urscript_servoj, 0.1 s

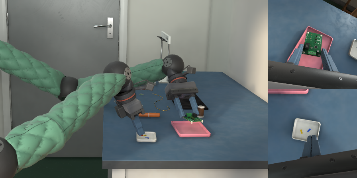R joints 61 28 -64 103 -128 86 38, 823 5 35, 36 18 -91, 45 -90 0, 0. L joints 52 27 -34 78 73 -76 142, 991 162 56, 30 -63 -72, -90 -43 0, 49. Torso joints 567. Camera 872 -1259 470, -6 97 -23, 100 6 3
servoj([1.0706, 0.4841, -1.1249, 1.7980, -2.2398, 1.5085, 0.6683]) # right
rq_move(255) # right
servoj([0.9048, 0.4654, -0.5922, 1.3537, 1.2768, -1.3238, 2.4735]) # left
rq_move(142) # left
set_torso([0.567])

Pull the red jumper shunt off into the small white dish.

servoj([1.0674, 0.4834, -1.1270, 1.7960, -2.2431, 1.5050, 0.6682]) # right
rq_move(164) # left
